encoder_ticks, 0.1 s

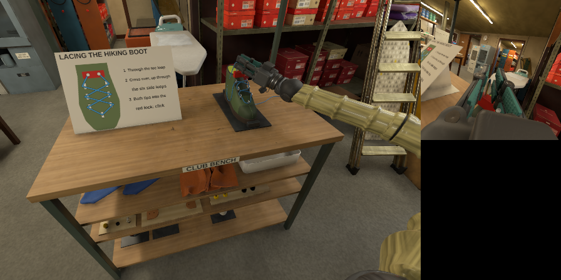R joints 79 79 102 104 -115 14 24, 850 -442 208, 83 49 25, 51 -86 -1, 16. Torso joints 412. Camera 130 -31 471, 72 -28 -63, -36 -93 0
2945,2942,3208,3228,740,2212,2323,16,412

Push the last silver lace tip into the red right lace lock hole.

3003,2942,3138,3225,746,2232,2322,16,413
